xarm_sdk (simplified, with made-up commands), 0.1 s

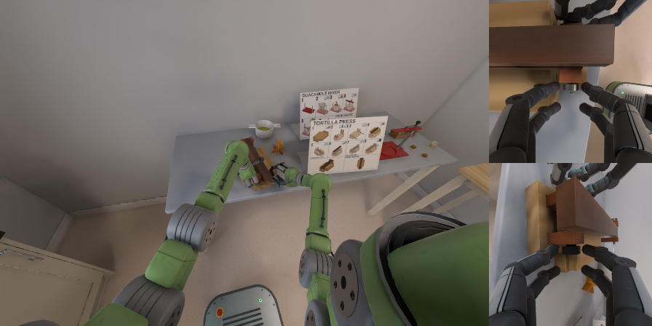R 599 -292 68, 74 40 -54, 56 6 83, 34, tips 18 -25 147, 18 25 146, -18 25 147, -18 -24 146. L 585 -162 68, 11 -30 -95, -99 -11 -8, 31, tips 18 23 147, 18 -24 146, -18 -23 147, -18 23 147. Base. Camera 112 -19 731, 66 -15 -74, -22 -98 0
right.set_servo_cartesian([599.3, -292.2, 68.0, 123.0, -10.2, 111.6])
right.set_gripper_position(231)
right.move_thumb(18.1, -25.1, 146.6)
right.move_index(18.4, 25.2, 146.4)
right.move_middle(-18.4, 24.8, 146.9)
right.move_ring(-18.4, -24.3, 146.1)
left.set_servo_cartesian([585.5, -161.6, 68.4, -175.4, -17.9, -84.8])
left.set_gripper_position(209)
left.move_thumb(18.4, 23.1, 146.8)
left.move_index(18.4, -23.9, 146.1)
left.move_middle(-18.4, -22.9, 146.6)
left.move_ring(-18.4, 22.8, 146.6)
base.move(0.0, 0.0, 0.0)

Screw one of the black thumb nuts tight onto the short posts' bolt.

right.set_servo_cartesian([601.0, -292.5, 68.3, 127.2, -11.3, 110.8])
right.set_gripper_position(174)
right.move_thumb(18.1, -20.3, 146.6)
right.move_index(18.4, 21.3, 146.4)
right.move_middle(-18.4, 18.9, 146.9)
right.move_ring(-18.4, -20.4, 146.1)
left.set_servo_cartesian([585.6, -162.0, 68.5, -171.0, -17.6, -85.7])
left.set_gripper_position(151)
left.move_thumb(18.4, 18.4, 146.8)
left.move_index(18.4, -19.9, 147.1)
left.move_middle(-18.4, -18.1, 146.6)
left.move_ring(-18.4, 18.1, 146.5)
